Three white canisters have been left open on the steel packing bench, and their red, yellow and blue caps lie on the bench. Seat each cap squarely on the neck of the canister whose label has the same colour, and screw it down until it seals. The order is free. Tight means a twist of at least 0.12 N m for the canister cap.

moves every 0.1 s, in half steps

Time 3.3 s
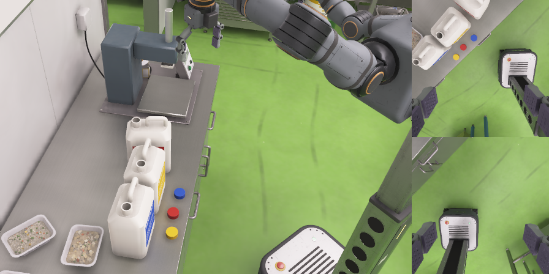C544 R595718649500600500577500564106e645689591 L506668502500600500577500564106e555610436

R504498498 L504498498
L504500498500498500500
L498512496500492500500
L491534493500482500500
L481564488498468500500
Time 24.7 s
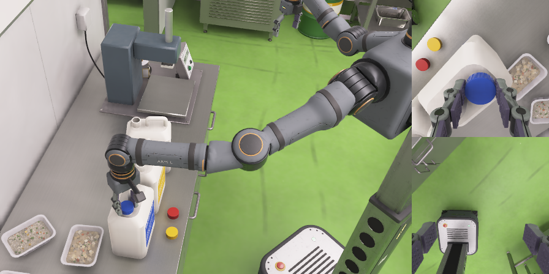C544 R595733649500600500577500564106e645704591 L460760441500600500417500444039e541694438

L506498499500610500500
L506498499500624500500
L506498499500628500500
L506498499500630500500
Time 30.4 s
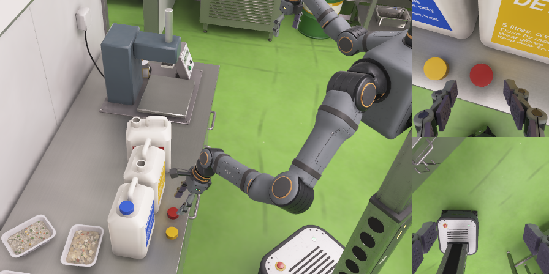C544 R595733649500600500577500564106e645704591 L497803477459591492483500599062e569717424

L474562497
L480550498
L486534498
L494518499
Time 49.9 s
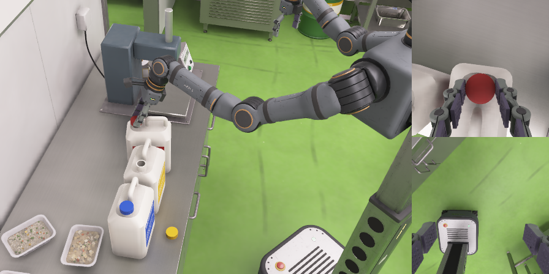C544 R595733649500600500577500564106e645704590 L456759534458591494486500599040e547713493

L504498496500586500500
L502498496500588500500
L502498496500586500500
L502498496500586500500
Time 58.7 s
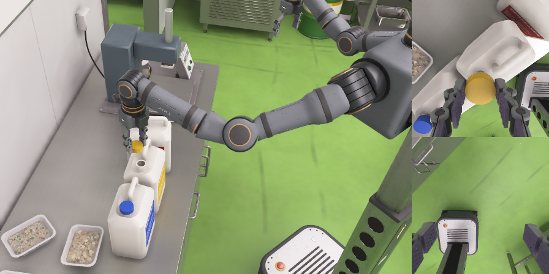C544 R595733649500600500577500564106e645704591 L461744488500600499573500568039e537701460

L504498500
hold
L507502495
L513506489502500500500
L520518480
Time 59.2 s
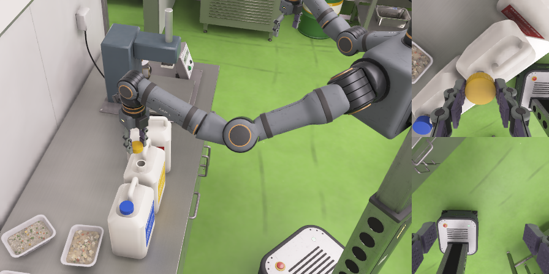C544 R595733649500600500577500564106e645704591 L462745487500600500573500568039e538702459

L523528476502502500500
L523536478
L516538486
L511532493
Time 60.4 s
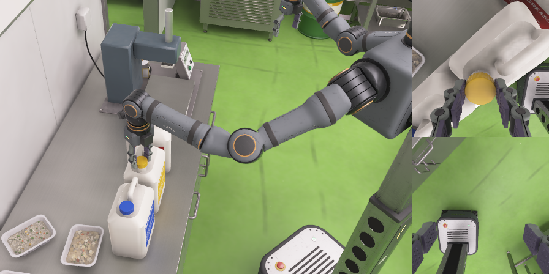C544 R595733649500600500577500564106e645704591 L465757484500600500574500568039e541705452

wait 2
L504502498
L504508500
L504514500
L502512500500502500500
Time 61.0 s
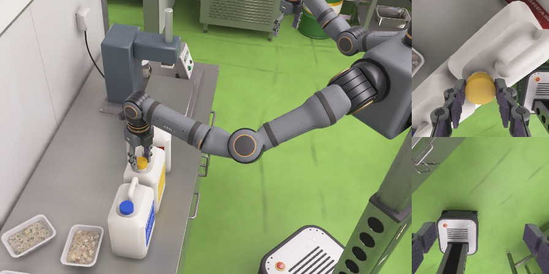C544 R595733649500600500577500564106e645704591 L465759484500600500574500568039e541706453

L502508500500516500500
L502502502500536500500
L502502500502564500500
L504500500502588500500
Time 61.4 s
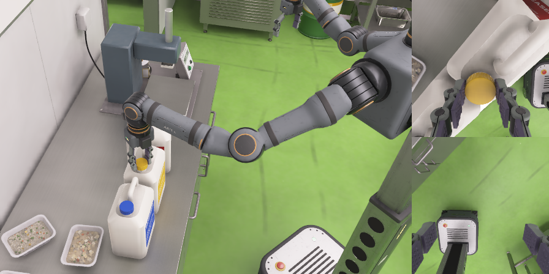C544 R596733649500600500577500564106e645704591 L465760483500600500585500553039e541706454

L504500500502606500500
L504498500502614500500
L504498500502618500500
L502498500500618500500
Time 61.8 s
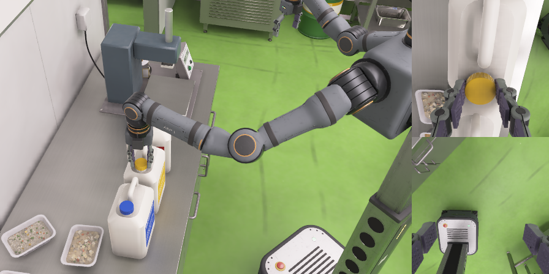C544 R595733649500600500577500564106e645704591 L465760483500600500600500500039e541706453

L502498500500616500500
L502498500502610500500
L502498500502592500500
L502498500500568500500
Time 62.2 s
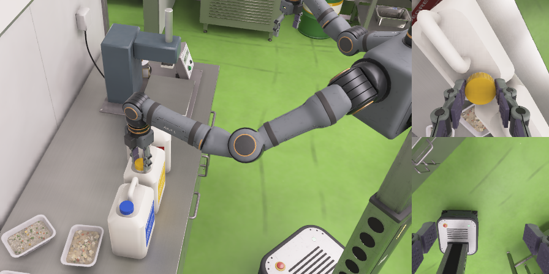C544 R595733649500600500577500564106e645704591 L465760483501600500573500432039e541706454

L502498500500540500500
L502498500500518500512
hold
hold
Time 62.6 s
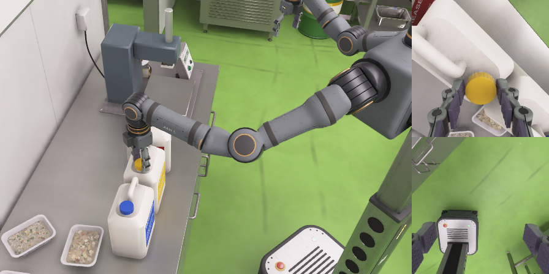C544 R595733649500600500577500564106e645704591 L465760483501600500560499420048e541706454

L504496500
L506496501500496500500
L506496499500478500500
L504496498502454500500
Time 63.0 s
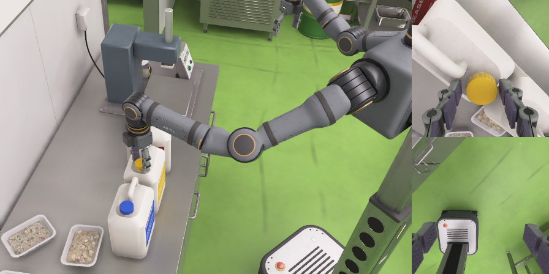C544 R595733649500600500577500564106e645704591 L465760484501600500563499422051e541706454

L502496498500420500500
L502496500500390500500
L504496500500370500500
L504496500500362500500
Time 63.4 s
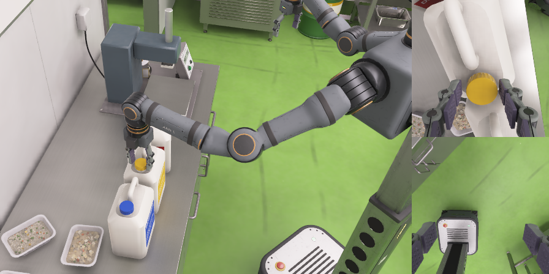C544 R595733649500600500577500564106e645704591 L465760484501600500595499470051e541706454

L504496498500360500500
L504496498500366500500
L504498498500388500500
L504498498500414500485
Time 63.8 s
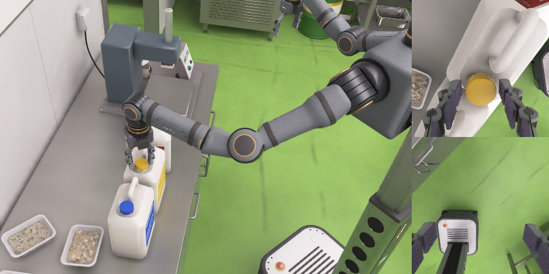C544 R595733649500600500577500564106e645704591 L465760484500600501589499546051e541706453

L504498498500450500500
L504496498500476500500
hold
hold
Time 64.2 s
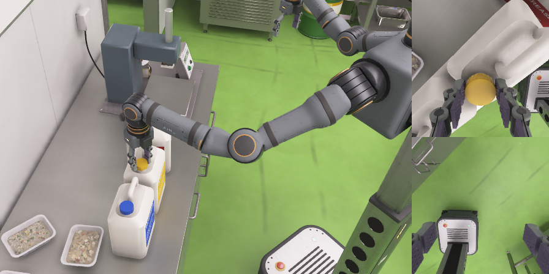C544 R595733649500600500577500564106e645704591 L465760484500600501576499565040e541706453

hold
L504496498500504500495
L504496498500518500500
L504496498500536502500
L504496498500564502500
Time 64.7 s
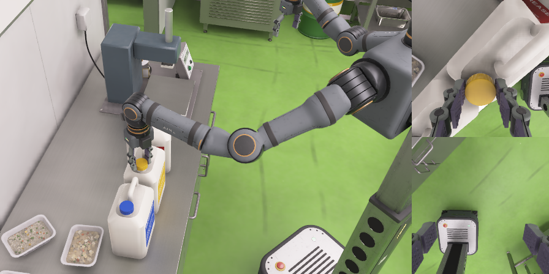C544 R595733649500600500577500564106e645704591 L465760484500600501581499558039e541706453

L504496498500588500500
L504496498500604500500
L504496498500612502500
L504498498500616502500
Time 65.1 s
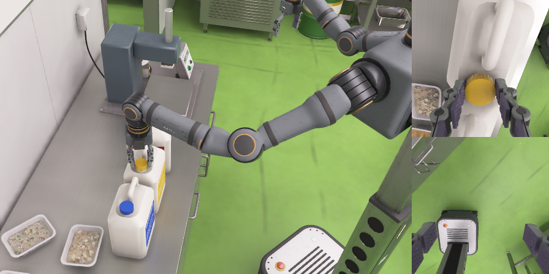C544 R595733649500600500577500564106e645704591 L465760484501600501600499505039e541706454

L502498498500618502500
L502498498500616502500
L500498498500610502500
L500496498502590502500
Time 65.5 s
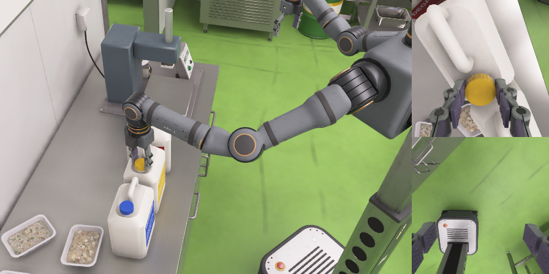C544 R595733649500600500577500564106e645704591 L466760484501600500584499446039e541706454

L500496498502568502500
L500496498502540502500
hold
hold
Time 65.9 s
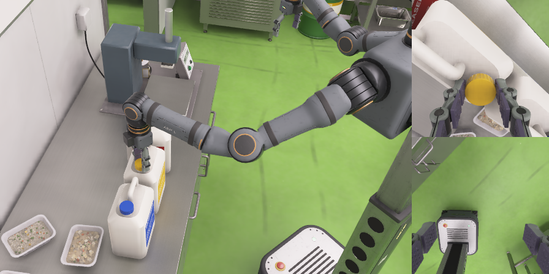C544 R595733649500600500577500564106e645704591 L466760484501600500557499418039e541706454

hold
hold
L498496500502500502511
hold
hold
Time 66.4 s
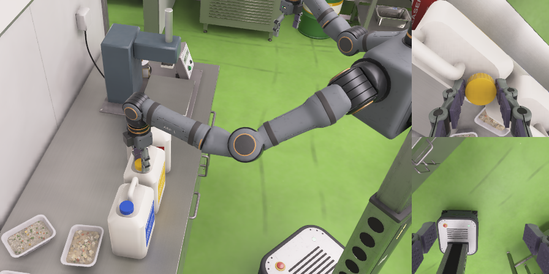C544 R595733649500600500577500564106e645704591 L465760484501600500557500418044e541706454

hold
L504498500500498500500
hold
L506496501500490500500
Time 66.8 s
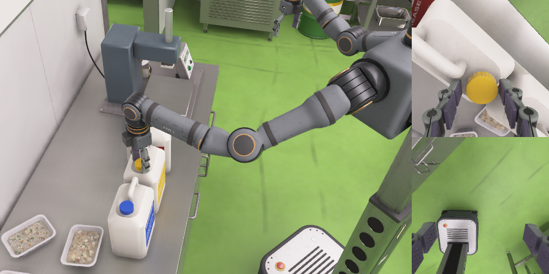C544 R595733649500600500577500564106e645704591 L465760484501600500557500418051e541706454

L506496499500476500500
L504496498500452500500
L504498498500424500500
L504498498500402500500
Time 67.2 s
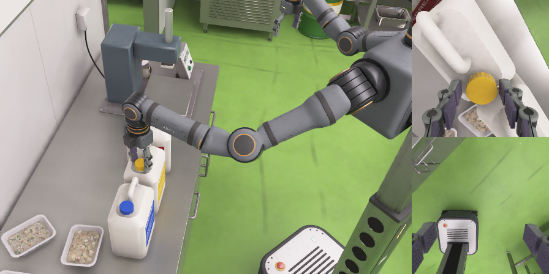C544 R595733649500600500577500564106e645704591 L465760484501600500580499440051e541706454

L504498498500390500500
L504496500500384500500
L504496500500380500500
L504496500500382500500
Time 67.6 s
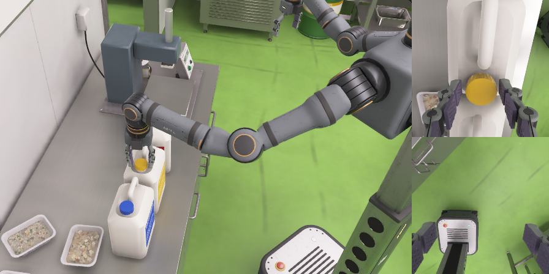C544 R595733649500600500577500564106e645704591 L465760484501600501600499506051e541706454

L504496498500384500500
L504496498500400500500
L504498498500420500500
L504498498500448500485
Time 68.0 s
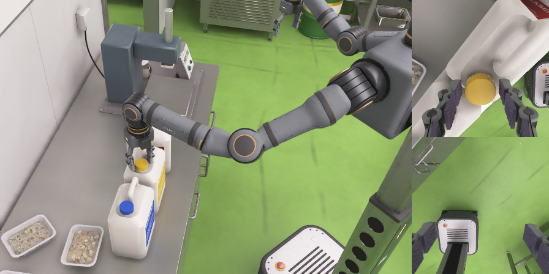C544 R595733649500600500577500564106e645704591 L465760484500600501581499559051e541706453

hold
L504496498500490500500
hold
hold
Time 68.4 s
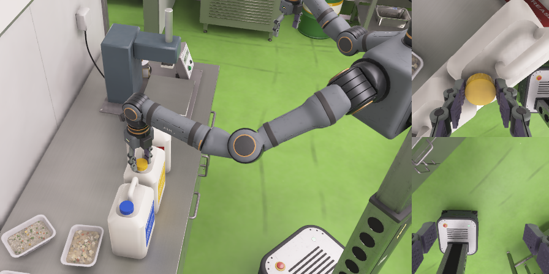C544 R595733649500600500577500564106e645704591 L465760484500600501576499565039e541706453

hold
L504496498500510502495
L504496498500526502500
L504496498500550500500
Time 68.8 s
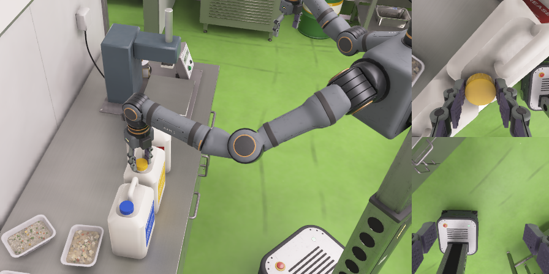C544 R595733649500600500577500564106e645704591 L465760484500600501581499558039e541706453

L504496498500576500500
L504498498500598502500
L504498498500610502500
L504498498500616502500
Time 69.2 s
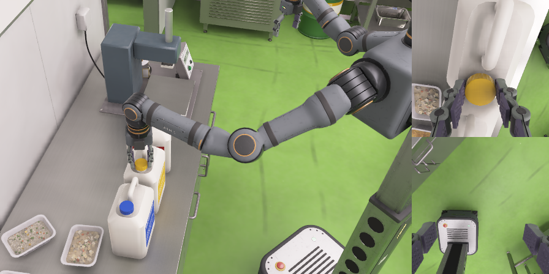C544 R595733649500600500577500564106e645704591 L465760484501600501600499504039e541706453

L502498498500616502500
L502498498500616502500
L502498498500614502500
L500498498500602502500
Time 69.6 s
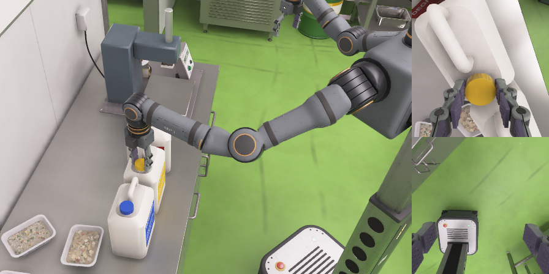C544 R595733649500600500577500564106e645704591 L466760484501600500580499440039e541706454

L500498498502582500500
L500496500502556500500
L502496500500532500500
hold
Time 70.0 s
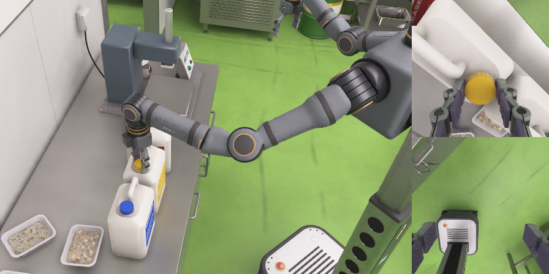C544 R595733649500600500577500564106e645704590 L465760483501600500560499420040e541706454

hold
hold
L504496500500504502511
hold
hold
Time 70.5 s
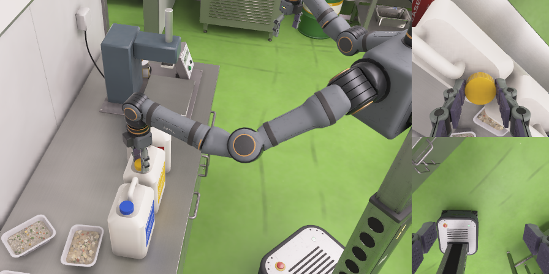C544 R595733649500600500577500564106e645704591 L465760483501600500558499419040e541706454

hold
L504498498
L504498498
L504488498
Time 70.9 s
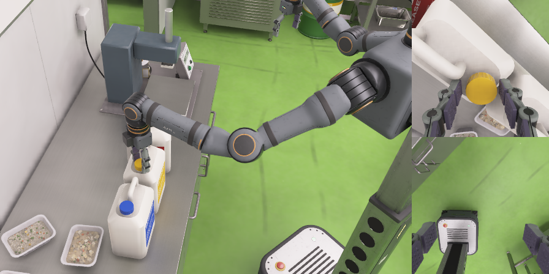C544 R595733649500600500577500564106e645704591 L465760484500600500557500418051e541706454

L504472498
L510446499502500500540
L520420498502500500540
L539402492502498500540
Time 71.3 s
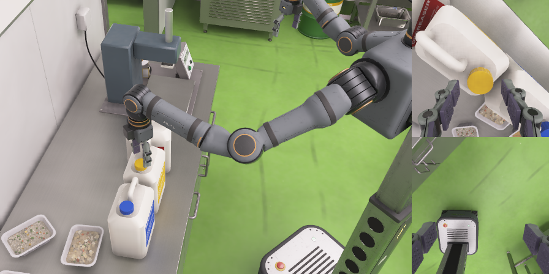C544 R595733649500600500577500564106e645704591 L466751484500600500557500418062e541704451

L557400491502500502540
L566412490500500502538
L559432493
L543456497
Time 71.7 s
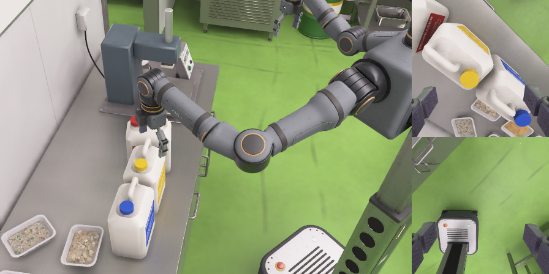C544 R596733649500600500577500564106e645704591 L476737482498600500557501418106e542692435

L524478499
hold
hold
hold
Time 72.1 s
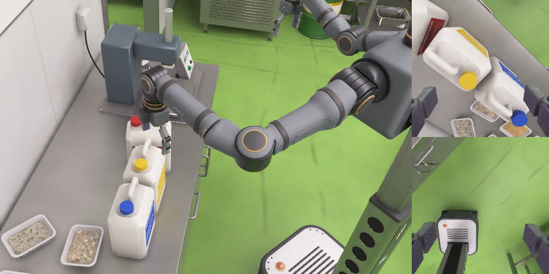C544 R595733649500600500577500564106e645704591 L477735483499600500557501418106e542688433

L506496497
hold
hold
L508496497
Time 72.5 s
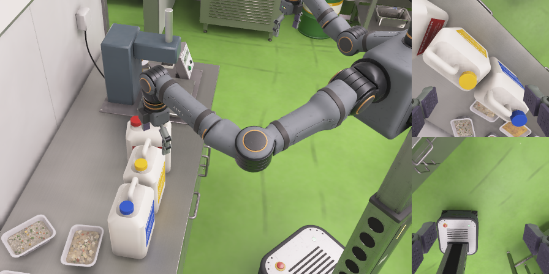C544 R595733649500600500577500564106e645704591 L477735483499600500557501418106e542688433

hold
hold
hold
hold
